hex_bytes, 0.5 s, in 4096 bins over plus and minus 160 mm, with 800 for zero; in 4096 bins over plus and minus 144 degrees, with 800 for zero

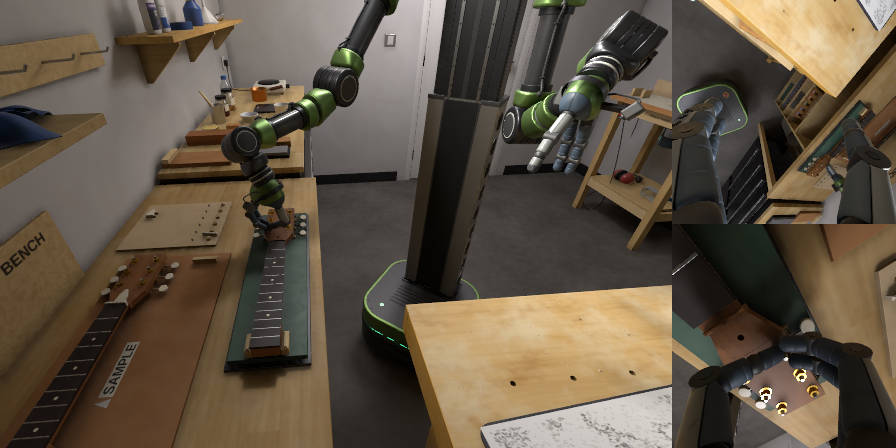R -195 505 734, -14 99 7, -92 -15 36, 0, tips 0 -9 128, 12 4 128, -12 11 131. L 397 258 572, -24 96 -17, -78 -29 -56, 126, tips 0 75 145, 12 -74 147, -12 -74 147. Base. Camera 557, -1 56 83, 100 2 0

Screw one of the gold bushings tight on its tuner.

7D983D803801792B03FFF800800800800800800800800800800800800800800800000800800800800800800800800800800800800
